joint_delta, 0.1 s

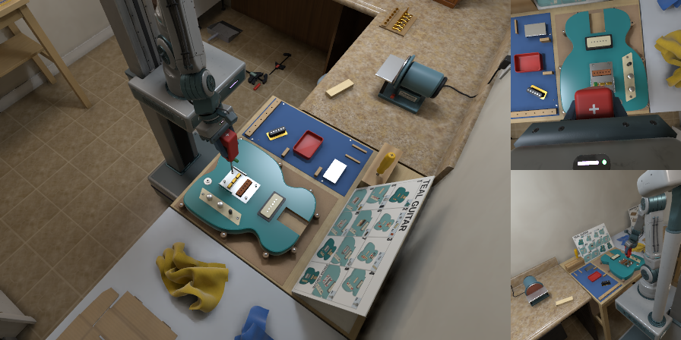R joints 15 4 -20 139 36 24 -65, 391 -172 208, 36 0 -93, -2 -100 -1, 42. Torso joints 607. Base. Camera 747 -555 988, -28 41 -87, 82 58 1

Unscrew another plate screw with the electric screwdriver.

R498509502502501490499490 B500500500
